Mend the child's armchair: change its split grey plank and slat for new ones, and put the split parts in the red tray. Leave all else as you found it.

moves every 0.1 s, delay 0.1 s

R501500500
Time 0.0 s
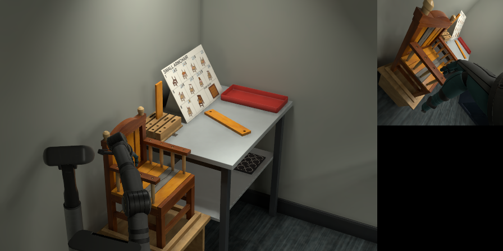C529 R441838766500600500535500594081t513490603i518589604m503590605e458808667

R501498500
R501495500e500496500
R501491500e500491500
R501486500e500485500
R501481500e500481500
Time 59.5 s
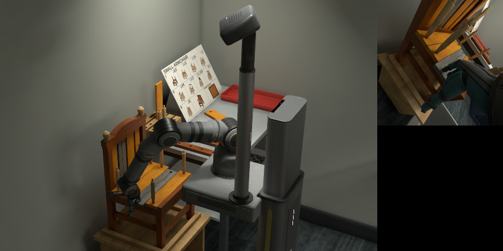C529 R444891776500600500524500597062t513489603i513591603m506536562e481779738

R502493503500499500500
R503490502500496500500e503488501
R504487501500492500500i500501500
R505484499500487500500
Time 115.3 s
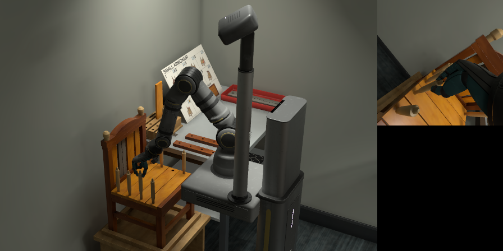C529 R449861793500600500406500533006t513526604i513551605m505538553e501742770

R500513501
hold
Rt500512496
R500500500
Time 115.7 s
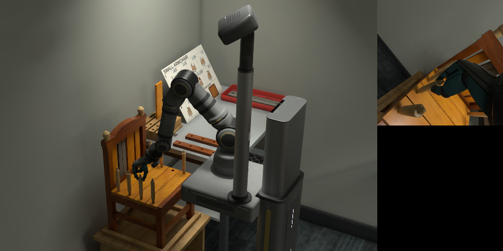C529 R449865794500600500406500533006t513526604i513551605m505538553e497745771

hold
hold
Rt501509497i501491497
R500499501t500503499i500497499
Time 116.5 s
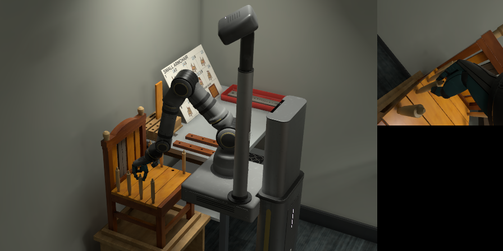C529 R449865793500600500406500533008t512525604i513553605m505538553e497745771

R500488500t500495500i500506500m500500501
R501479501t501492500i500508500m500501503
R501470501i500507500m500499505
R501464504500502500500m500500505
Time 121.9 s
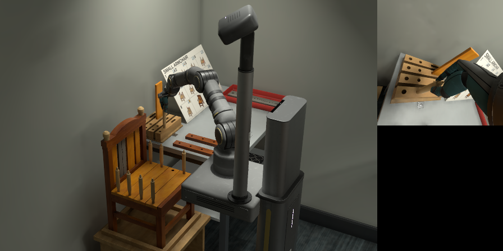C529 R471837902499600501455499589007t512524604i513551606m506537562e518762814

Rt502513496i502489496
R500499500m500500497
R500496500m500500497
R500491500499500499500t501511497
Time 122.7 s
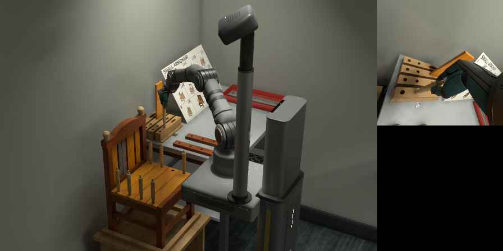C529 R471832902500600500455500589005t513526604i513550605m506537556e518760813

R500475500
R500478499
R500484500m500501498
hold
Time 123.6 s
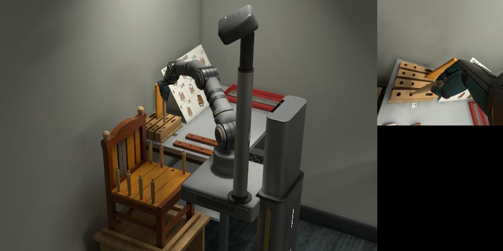C529 R471822901500600500454500589006t513526604i513550605m506538553e519756811

R508501451500494500500
R510507445500494500500
R511514443499495500500
R512521444499496500500
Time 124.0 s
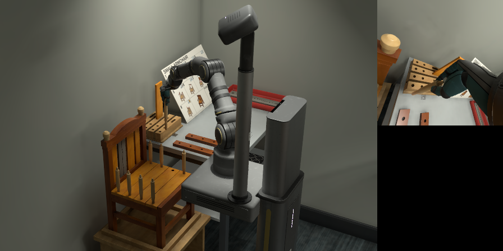C529 R474822886500600501449499586006t513526604i513550605m506538553e524744802

R511527447
R511533450
R510537453499499500500
R510540458
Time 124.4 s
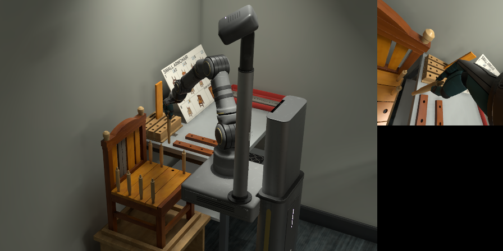C529 R478831867499600501446499584006t513526604i513550605m506538553e527737793

R509540465
R506537476t502512497
R504532487
R501526495
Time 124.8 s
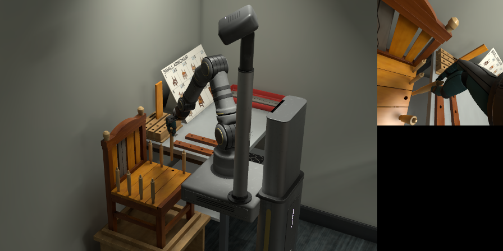C529 R481845853499600500446500584006t513526604i513550605m506538553e525737792

R500519499
hold
R500504501
hold
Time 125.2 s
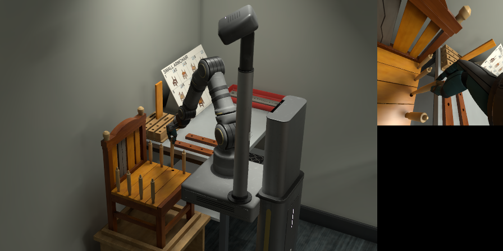C529 R481853852499600500446500584006t514526604i513550605m506538553e522740796

hold
hold
R501503500
R502507499
R502509499
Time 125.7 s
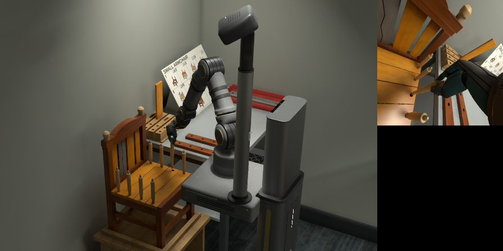C529 R482853852499600500446500584006t514526604i513550605m506538553e522741797

R501508500
hold
hold
R500500500
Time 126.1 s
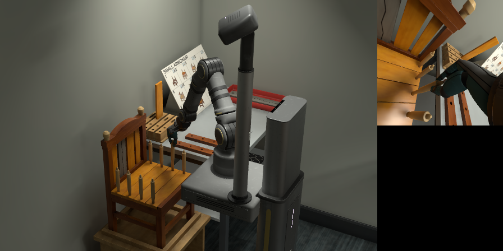C529 R482856852499600500446500584006t514526604i513550605m506538553e522742798

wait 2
R499503500
R499507500
R498510500
R499509500
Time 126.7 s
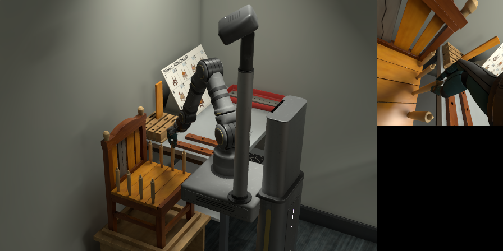C529 R482858852499600500446500584006t514526604i513550605m506538553e521743799

R499506500
hold
hold
hold
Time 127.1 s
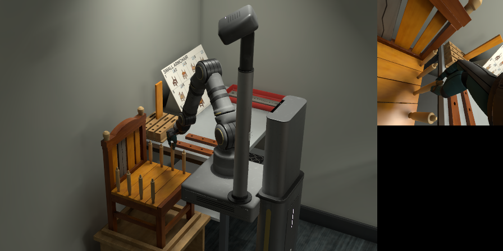C529 R482860852499600500446500584006t514526604i513550605m506538553e520744800

R500506500e495504502
R500512500e493508505
R500515500
R500513501
hold
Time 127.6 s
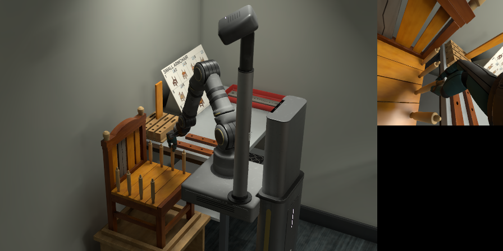C529 R482863852500600500446500584006t514526604i513550605m506538553e518746802

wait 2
R500500500
hold
Rt501509498i501492498
Rt500503499i500497499
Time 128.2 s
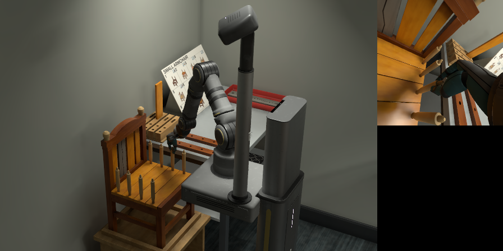C529 R482865852499600500446500584006t514526604i513550605m506538553e518748803

R500499500t500499500i500501500
R500498500t500498500
Rt500498500i500502500
R500498500t500498500i500502500
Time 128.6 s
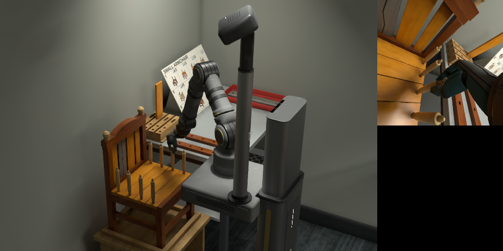C529 R482865852499600500446500584009t513524605i513552605m506538553e518748803

R500497500t500495500i500506500m500500501
R500489500t500493500i500509500m500500502
R500480501m500498506
R500471501m500498506
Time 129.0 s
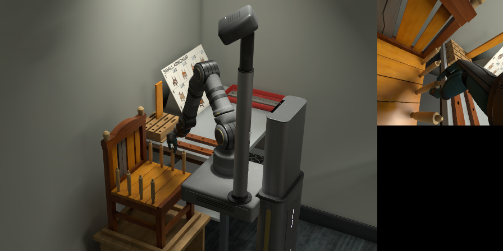C529 R482863852499600500446500584017t513519605i513559605m506538554e518747802

R500467500m500499506
R500467500m500500504
R499470500m500501503
R500480500
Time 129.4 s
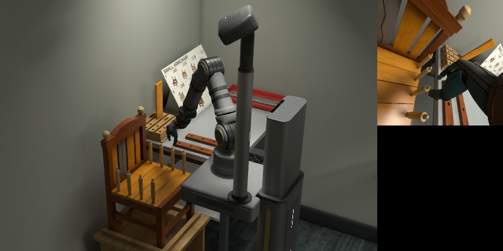C529 R482851852499600500446500584020t513517604i513562605m506536561e522740796

R500490500
hold
hold
hold
Rt499500500
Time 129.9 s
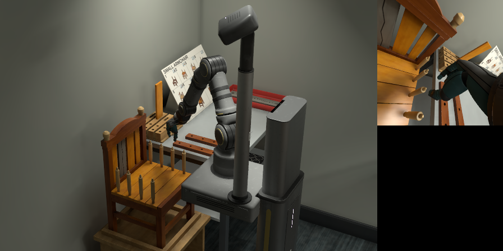C529 R482847852499600500446500584021t513516604i513562605m506537562e524738792

Rt499497501i500504501m499500504
Rt499489501i501513501m499504519
Rt500480500i503522500m498523537
Rt500477498i504520499m498543538
Ri504515497m497544524
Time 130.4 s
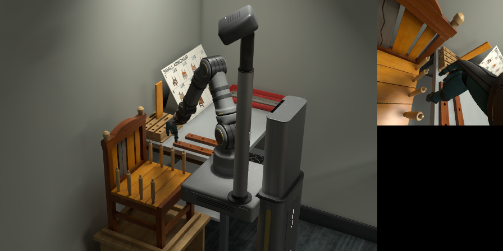C529 R482847852499600500446500584047t512503606i515579606m503546590e524738792

Rt500490498m501533508
Rm501518500
hold
hold
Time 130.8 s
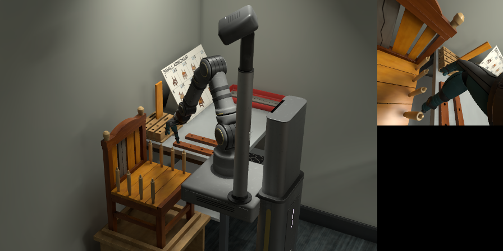C529 R482847852499600500446500584081t512490603i518586605m503588605e524738792

Rm500501500
R501501502499501500500
R505504507497506500500
R513508515494513501500
R521512523492521501500
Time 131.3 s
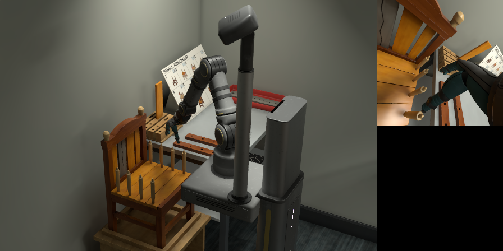C529 R482848852499600499447501585081t512489603i518586605m503590605e524738793

R531515530491528501500
R539516536491534499500e484516514
R548514541494539498500e483518515
R555510546497542496500e482520515
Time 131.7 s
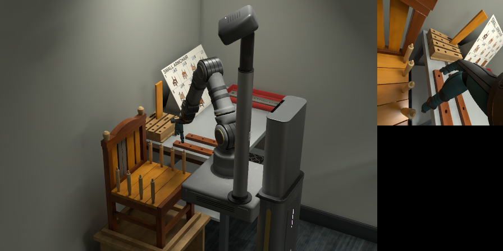C529 R491853861496599488475510596081t512489603i518586605m503590605e521742798

R558504547502542494500e481520513
R555498544506538493500e482520510
R549493538509533493500e483518508
R540491532510527494500e486515506
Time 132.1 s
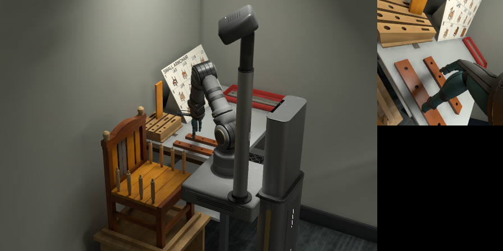C529 R511855877496599489525511596081t512489603i518586605m503590605e515749803

R528491523508519495500
R515494513505510497500
R506497505
R502499501
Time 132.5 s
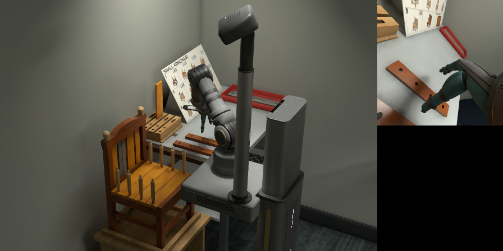C529 R523852887500600499550500587081t512489603i518586605m503590605e512753805

hold
hold
R499510500t500505501i500497500m500495500
R499520500t500510501i500491500m500489500
R499527500501501500500t500512501i500491500m500488500
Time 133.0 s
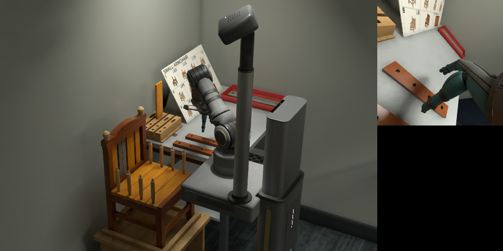C529 R523853887500600500550500587081t512490603i518585606m503589605e511754805

R500525500t500506500m500490500
R500517500t500505500i500500499m500495500
Rt500502500m500499500
Rt500508500i500497500m500498500
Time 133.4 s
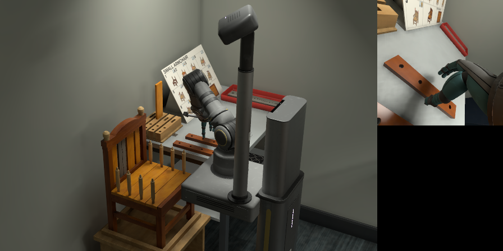C529 R523862887501600501551499586063t513501604i518576606m503576605e507760807

Rt500502500i501500500m500499500
Rt500506500i500497500m500497500
R500501500t500501500
R501508500499498500500t500503500i500499500m500499500
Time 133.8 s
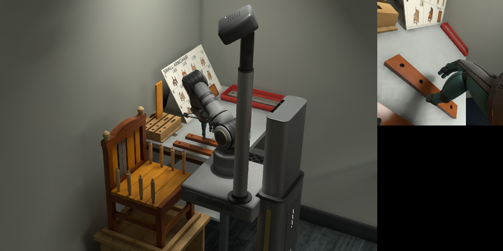C529 R523862887500600501551499586056t513506604i518574606m504574605e507761807

R501515500499497500500t500499500i500499500m500499500
R501519499499497500500
R500518499
R500517499
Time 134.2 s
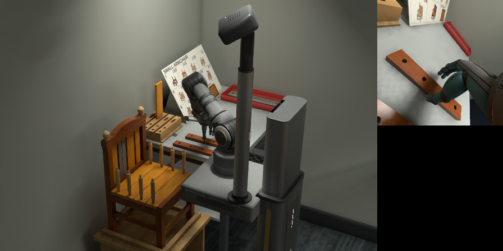C529 R523867887500600500548500588054t513507604i518573606m504573605e507763809

R500516500
R500511500
hold
hold
